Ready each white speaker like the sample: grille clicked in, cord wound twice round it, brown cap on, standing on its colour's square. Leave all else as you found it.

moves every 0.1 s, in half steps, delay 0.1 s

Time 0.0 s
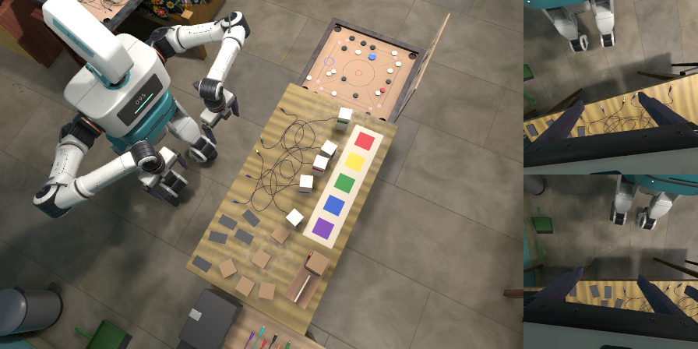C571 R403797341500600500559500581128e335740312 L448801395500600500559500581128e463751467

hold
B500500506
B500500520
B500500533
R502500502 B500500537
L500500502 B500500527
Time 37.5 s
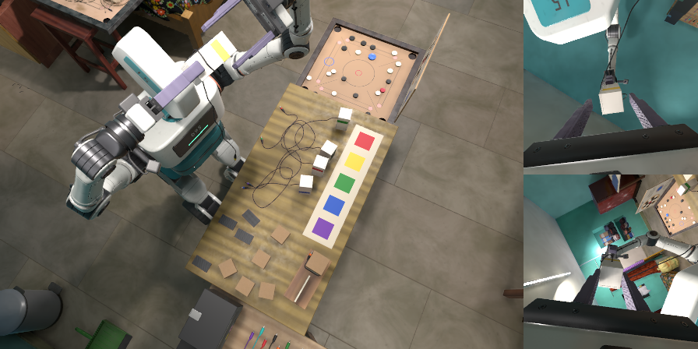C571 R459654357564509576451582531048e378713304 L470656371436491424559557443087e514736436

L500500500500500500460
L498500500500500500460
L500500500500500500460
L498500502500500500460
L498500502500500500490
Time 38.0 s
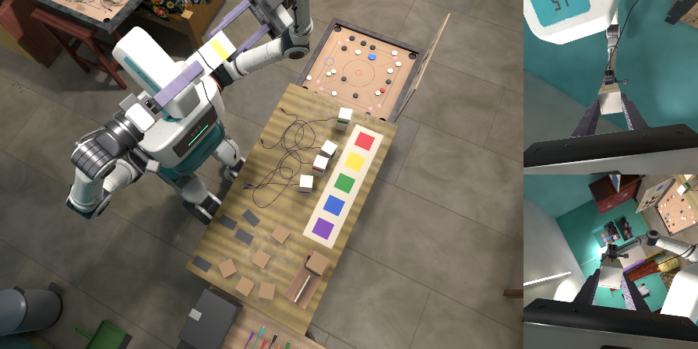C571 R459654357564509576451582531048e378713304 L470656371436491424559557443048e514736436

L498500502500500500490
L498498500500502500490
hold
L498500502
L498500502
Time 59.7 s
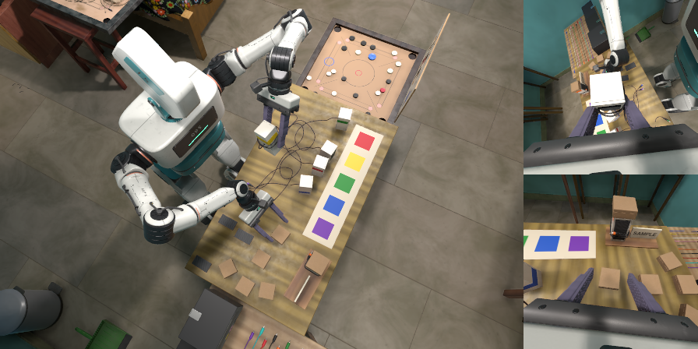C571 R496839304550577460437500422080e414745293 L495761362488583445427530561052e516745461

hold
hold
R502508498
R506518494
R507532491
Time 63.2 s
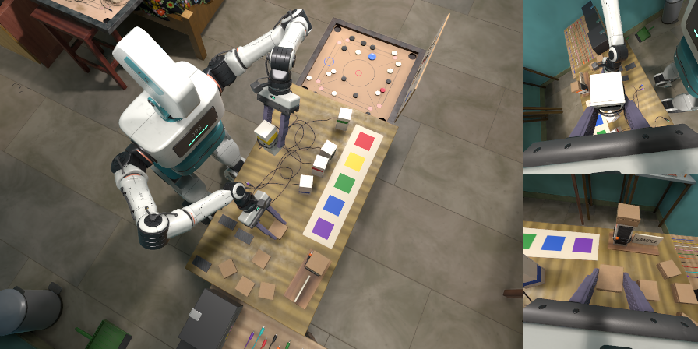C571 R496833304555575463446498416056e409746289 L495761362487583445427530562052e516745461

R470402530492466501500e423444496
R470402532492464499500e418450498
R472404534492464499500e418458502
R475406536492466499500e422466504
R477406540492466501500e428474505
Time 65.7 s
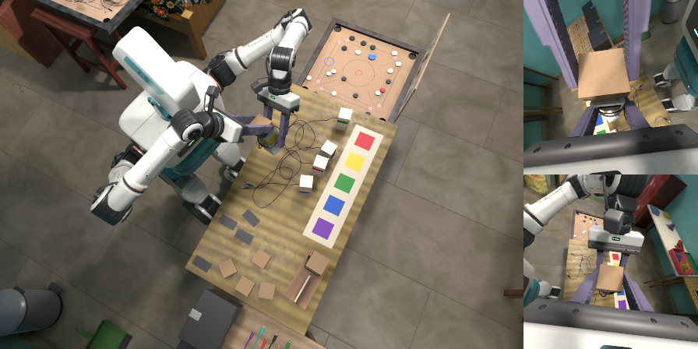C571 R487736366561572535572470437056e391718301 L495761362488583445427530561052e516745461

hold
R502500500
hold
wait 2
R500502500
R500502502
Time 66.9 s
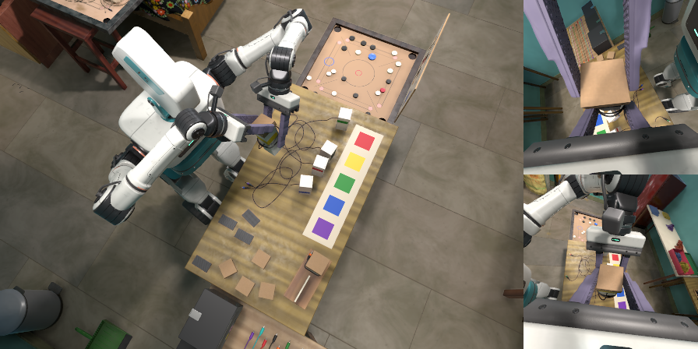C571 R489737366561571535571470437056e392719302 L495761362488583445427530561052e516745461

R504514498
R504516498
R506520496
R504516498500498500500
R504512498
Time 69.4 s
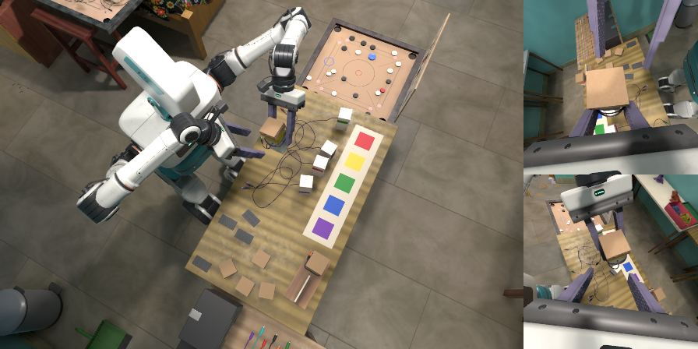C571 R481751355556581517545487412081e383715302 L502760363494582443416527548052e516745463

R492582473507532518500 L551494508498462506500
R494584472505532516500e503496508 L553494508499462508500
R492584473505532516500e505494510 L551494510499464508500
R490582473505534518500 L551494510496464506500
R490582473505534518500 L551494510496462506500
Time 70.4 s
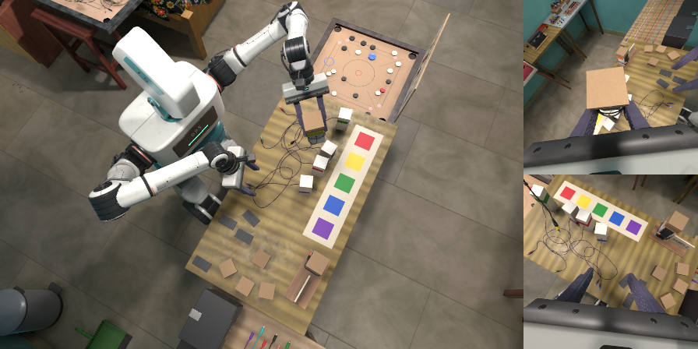C571 R477797339532595499484504401081e390716304 L530758368524581447403515479052e513744468

R490582475505532518500e539508509 L557508514498464506500
R490582475505532516500 L561518514498464506500
R488582473505534516500 L567530515496464506500
R488584469505534516500 L569538515496464506500
R485586465505532516500 L571540517498462506500
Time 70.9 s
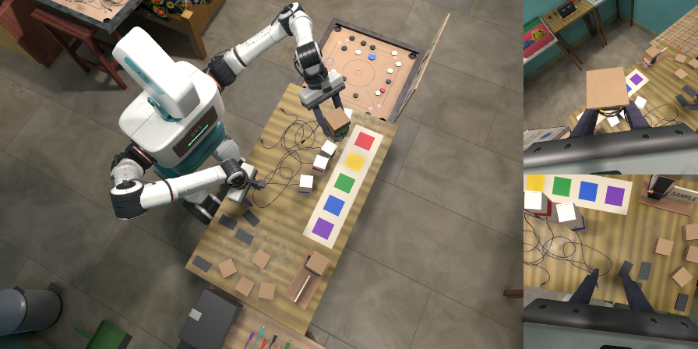C571 R474820331515599497453504412056e401720305 L547763372536582456416508446052e514744466

R481588461505530516500e532544476 L572540519498462506500
R479584459505528514500e523562454 L569538517498464506500
R481576463505524512500e514574443 L569540517498464506500
R486554473503518508500e507562455 L565542515498464506500
R491532483502512504500 L559548516498468506500
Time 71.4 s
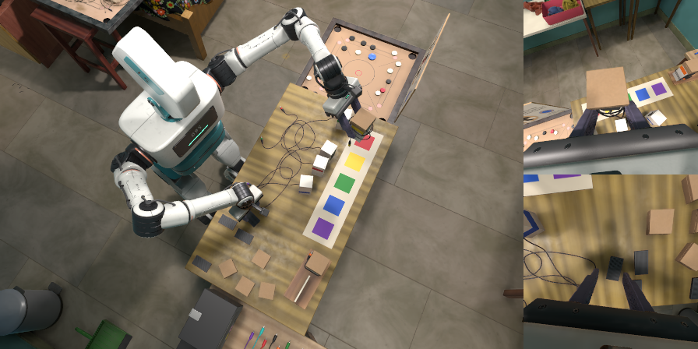C571 R469843321501600500432501427056e409735296 L567775377544585470440502420052e516747464

R495514492 L543560515498476504500
L525576512498484502500e505522512
L507592510
L496600506
L492600503
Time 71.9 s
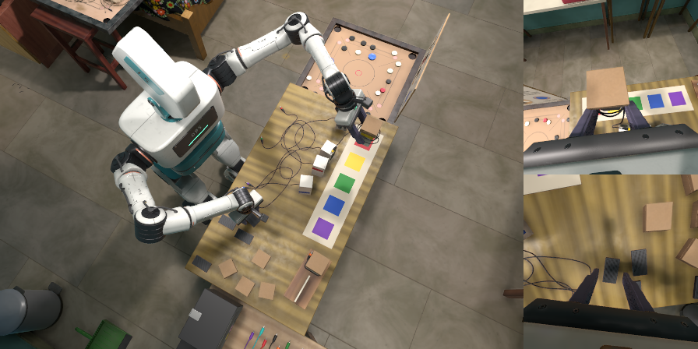C571 R468846320501600500429501429056e409740293 L574799380545586476454499411052e518755465

L492594503
R500500500 L494584500
L498578500500498500500e502518506
L500574500
L500570498
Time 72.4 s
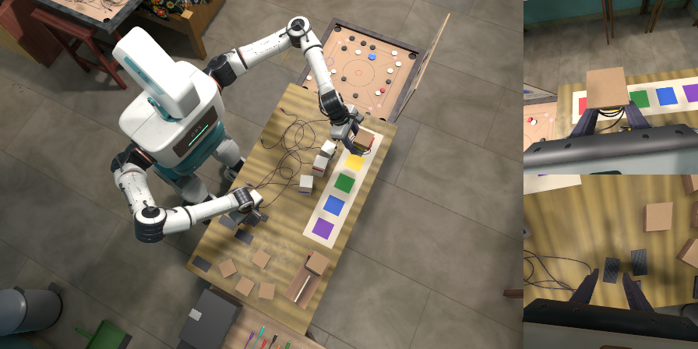C571 R468846320501600500429501429056e409739293 L574821380545586477455499411052e519761467

L504570498
L506568498
L508564495
L508560495
L506550498e505512488
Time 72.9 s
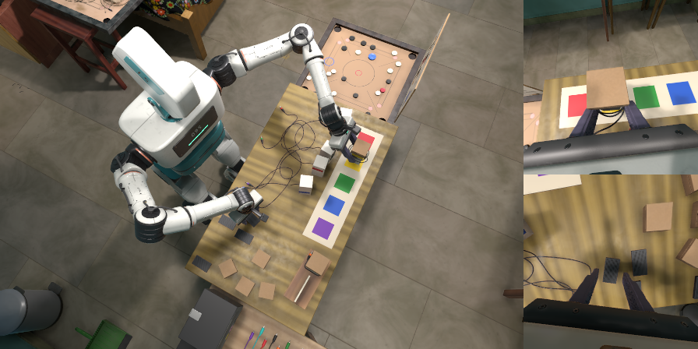C571 R468846320501600500429501429056e409739293 L575840379545586477455499411052e521767465

L506540500e503504490
L502522498e502504496
L500510500
hold
L500498500
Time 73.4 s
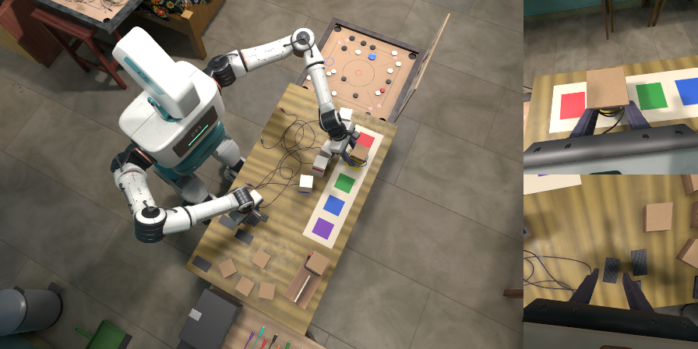C571 R468846320501600500429501429056e409739293 L576848379545586477455500411052e522769463

hold
hold
hold
hold
hold
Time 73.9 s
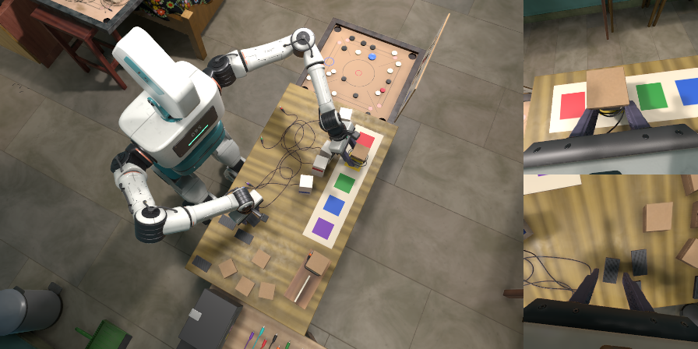C571 R468846320501600500429501429056e409739293 L576848379545586477455499411052e522769463

hold
L500496500
hold
hold
hold
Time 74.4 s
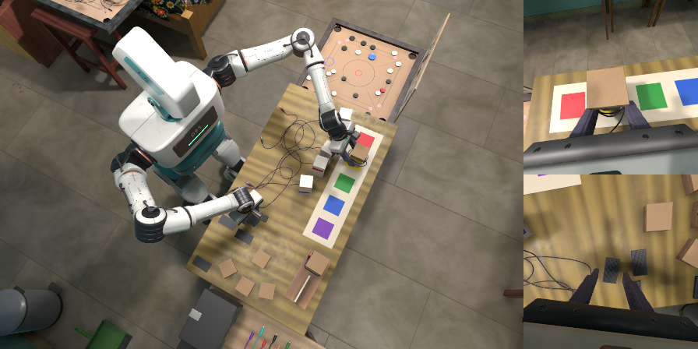C571 R468846320501600500429501429056e409739293 L576848379545586477455499411052e522769463

hold
hold
hold
hold
hold
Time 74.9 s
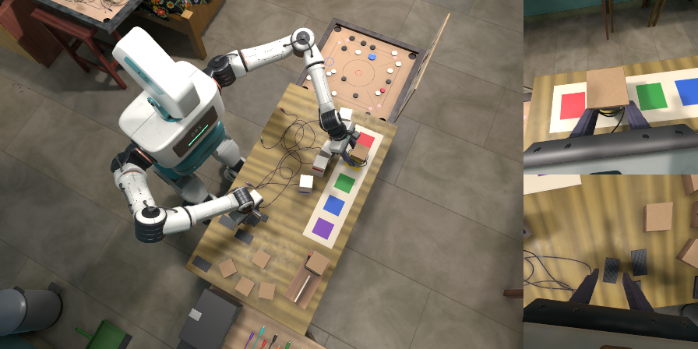C571 R468846320501600500429501429056e409739293 L576848379545586477455499411052e522769463

hold
hold
hold
hold
L498500500
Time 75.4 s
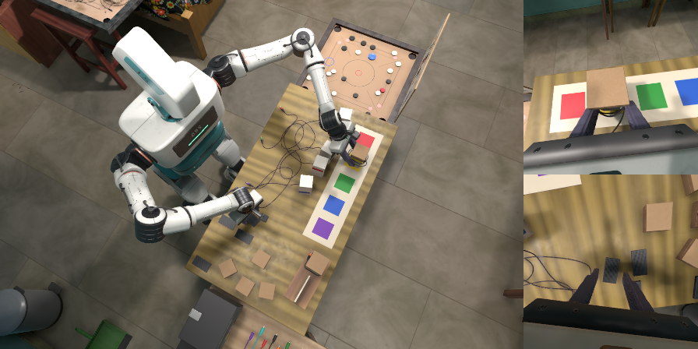C571 R468846320501600500429501429056e409739293 L576848379545586477455499411052e522769463

L500504500
L500506502
L500508502
L500506500
L498506500
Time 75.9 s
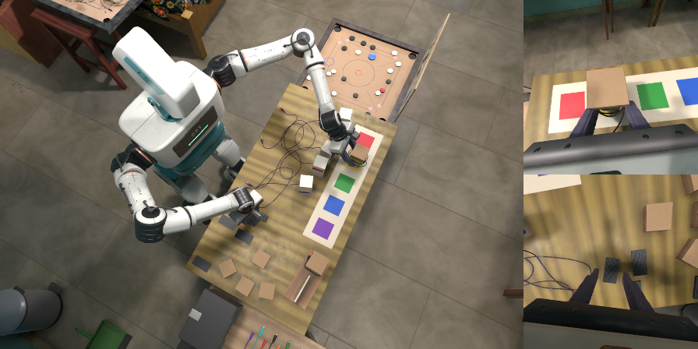C571 R468846320501600500429501429056e409739293 L576849379546586476455499411052e522770463

hold
hold
hold
hold
hold
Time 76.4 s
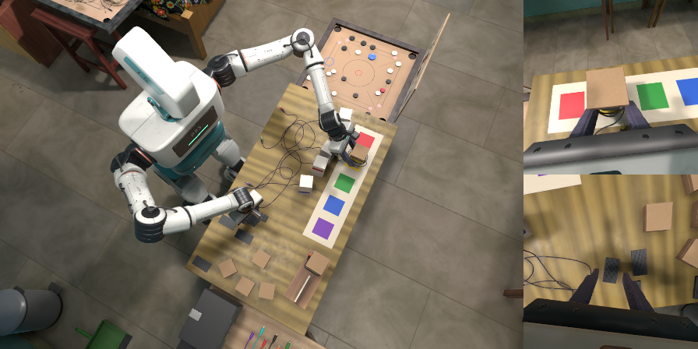C571 R468846320501600500429501429056e409739293 L576849379546586476455499411052e522770463

hold
hold
L500506502500500500535
hold
hold
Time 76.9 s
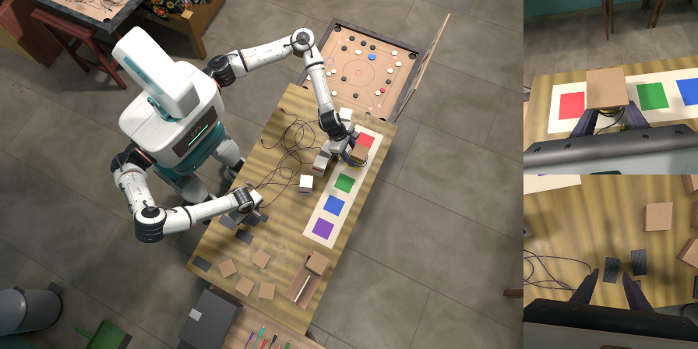C571 R468846320501600500429501429056e409739293 L576849379546585476455499411052e522770463

hold
hold
hold
hold
L496496500
L494490502
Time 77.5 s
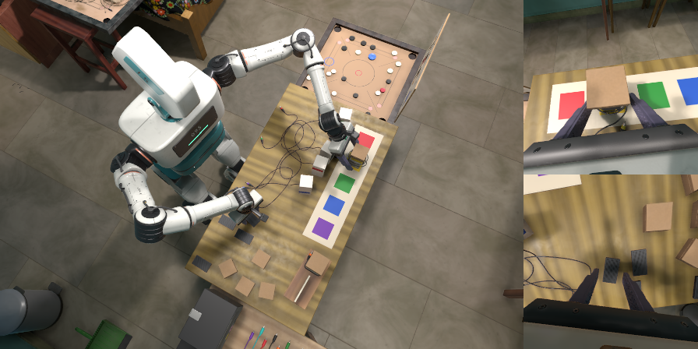C571 R468846320501600500429501429056e409739293 L576850379546586476455499411087e522770463

L488476507
L481462509
L473448514
L465436519
L459426521
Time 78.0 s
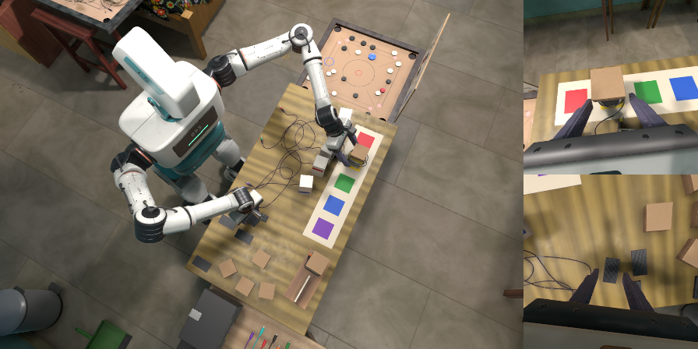C571 R468846320501600500429501429056e409739293 L572842381546585476455499411087e520768468

L455418521502500502484e482476533
L451424514502498506500
L446440496503496510500
L440464472505490516500
L434486449510486523500
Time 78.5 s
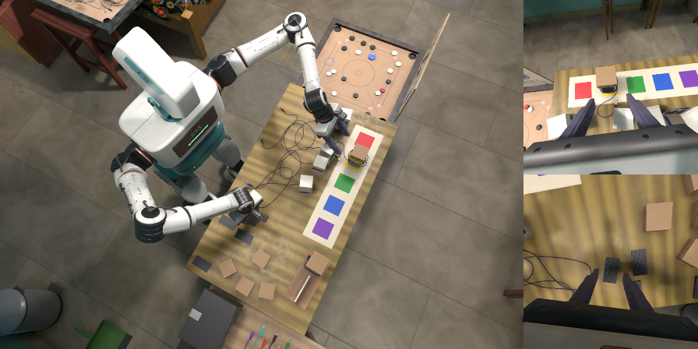C571 R468846320501600500429501429056e409740293 L559822385544587477456498410071e517763474

L431500433510482529500e523460398
L428508425510482531500e518466390
L426510425510482529500e510474391
L426510425510482529500
L431508427510482529500
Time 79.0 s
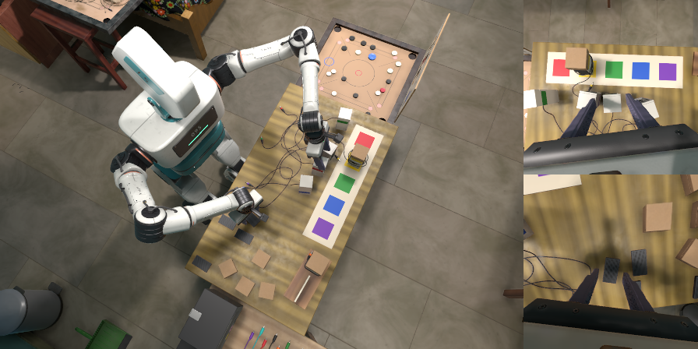C571 R468846320501600500429501429056e409739293 L540821367522597491472498404071e522754448

L435506433508484527500
L450506447506488522500
L467504466503492514500
L485502483500496506500
L496500494
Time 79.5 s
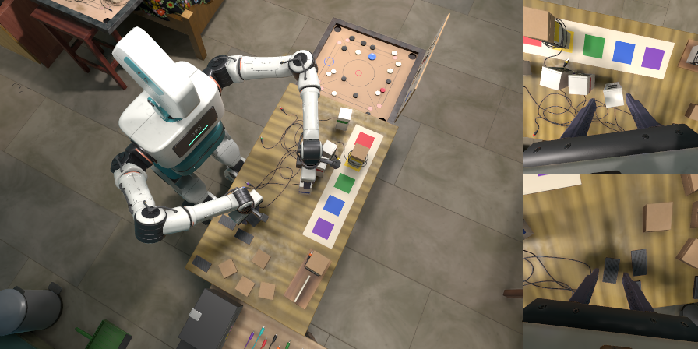C571 R468846320501600500429501429056e409739293 L524823351501600500485500401071e521754426

hold
hold
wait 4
L502502500
hold
hold
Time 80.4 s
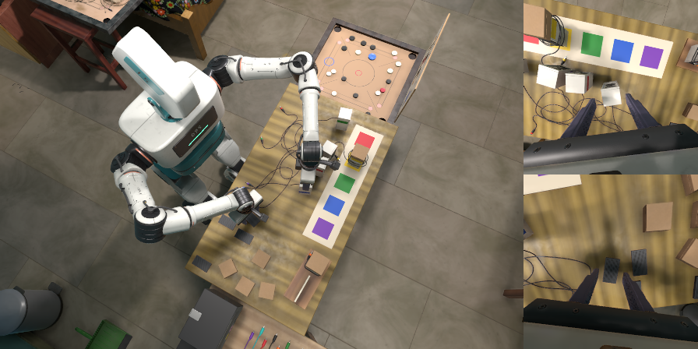C571 R468846320501600500429501429056e409740293 L524823350500600500486500401071e521754425

hold
R500506500 L500508500
R500514500 L500518500
R500522500500500502500e510520493 L500536500
R500528500e507532485 L500552500500498500500
R500530498e507528489 L500568500
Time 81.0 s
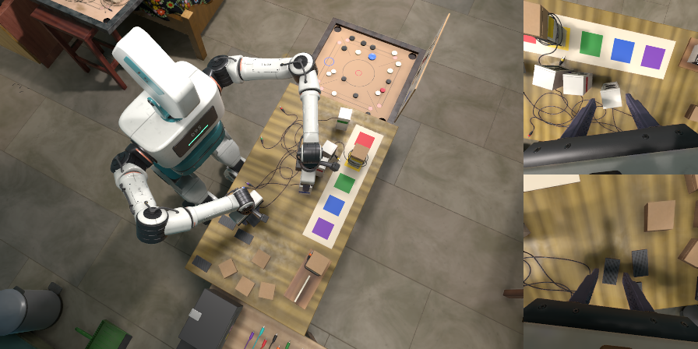C571 R468848320500600500429500429056e410742292 L524827350500600500486500401071e521756425

R500526498e508518495 L500574498
R500518500e506510500 L500572500
Re502504500 L498562500
R500502500 L498542500
L500524500
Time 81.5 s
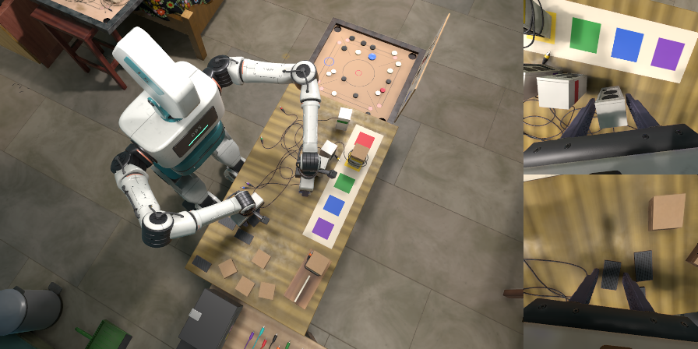C571 R468854320500600500429500429056e412746291 L524846350500600500487500401071e523764424

hold
L502502500
R500500500500502500460 L500500498500500500460
R500500500500502500460 L500500500500500500460
R500500500500500500460 L500500500500500500460
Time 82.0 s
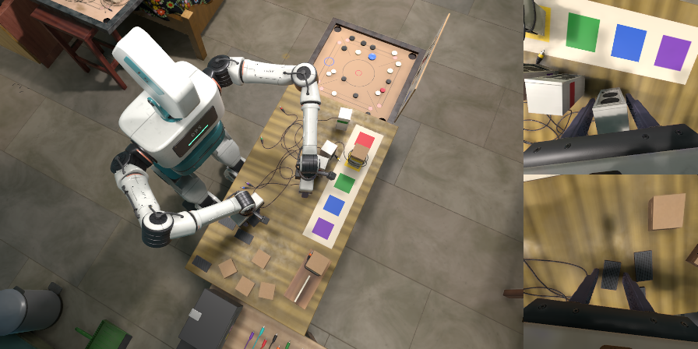C571 R468854320500600500429500430056e412746291 L524850350500600500487500401071e523766423

L500500500500500500460
R500500502500500500462 L500500500500500500490
L500500500500500500490
R500500500 L500500500500500500490
hold
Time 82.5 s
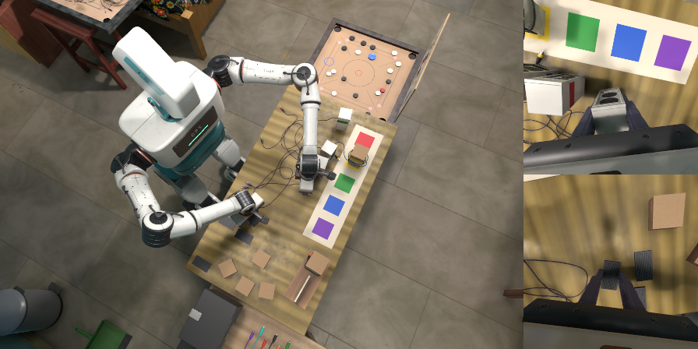C571 R468854320500600500429500430037e412746291 L524850350500600500487500401049e523766424

hold
hold
hold
R500488500 L498486500
R500472502500498498500 L496472500498504500500
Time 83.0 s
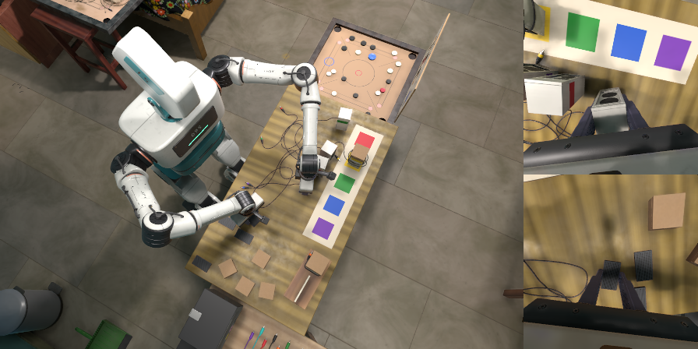C571 R468854320500600500429500430037e412746291 L524850350500600500487500401049e523766424

R502448504500492496500 L492448503496510498500
R504428506500486494500 L484430507492516497500
R505420512499480490500 L475418510488522497500
R505418518501474486500 L469414514488528495500
R509416519501468484500 L467416514486532495500e496462548
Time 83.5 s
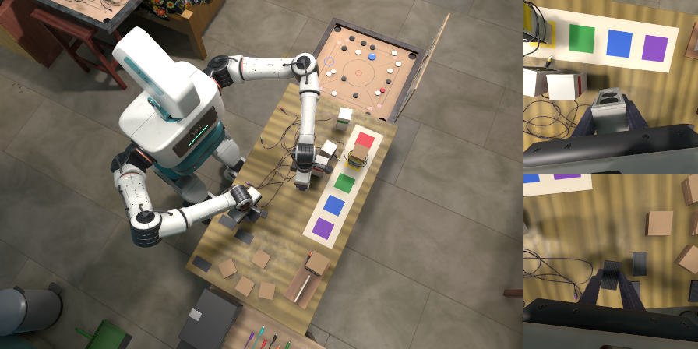C571 R469839321505600500436503423037e405739290 L521835351502600494475494403049e523760430

R509416519501466484500 L467418512486534495500
R509418519501468484500 L471424510486532495500
R509420519501468486500 L475434510484532495500
R509424519501468486500 L480444507484532495500
R510426521501470484500e470488498 L484452505486532495500
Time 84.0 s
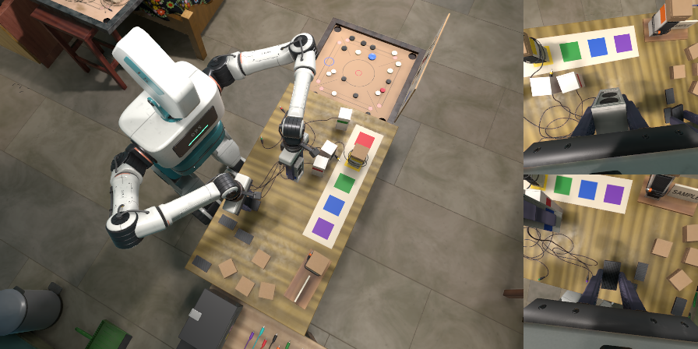C571 R472814327521598505467512406037e392733288 L512812355503597476443482420049e522752446

R510430521501470484500e472488500 L484456503486532495500
R508432522501470486500 L484458503484534495500
R507432520501472486500 L486458505484534495500
R508432522501472486500 L486458505483532493500
R508432522501472486500 L484458503483532493500
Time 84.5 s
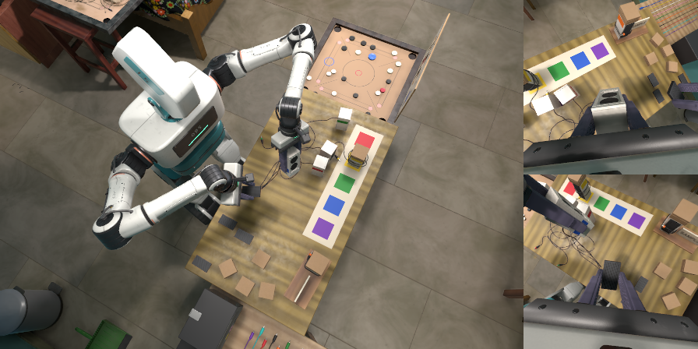C571 R474794333533594514497515401037e386732287 L508800356499592461420476445049e521754456

R508434522501472486500 L484458503486532495500
R508434522501472486500 L484458505486532495500
R508432522501472486500 L484458505484532495500
R508432522501472486500 L484458505484532495500
R508434522501472486500e502494504 L484458505485534493500
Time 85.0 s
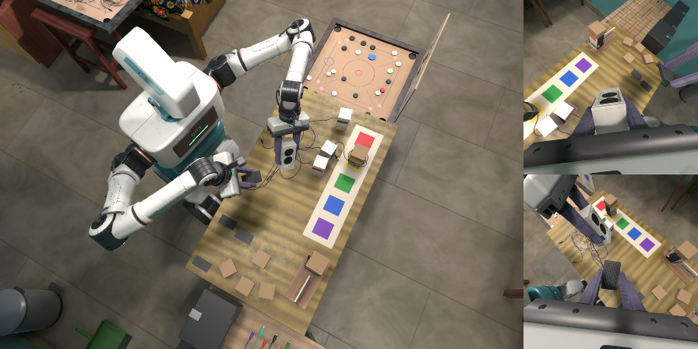C571 R476777338539589523523515404037e385732287 L504790357491586450407475473049e520756461

R506434522501472486500 L484456505485534493500
R506432524501472486500 L484456505484532495500
R506432524501472486500 L484458507484532495500
R508432524501472486500 L482458507483532493500e497500510
R512434527501472486500 L482456507483532493500e497498508
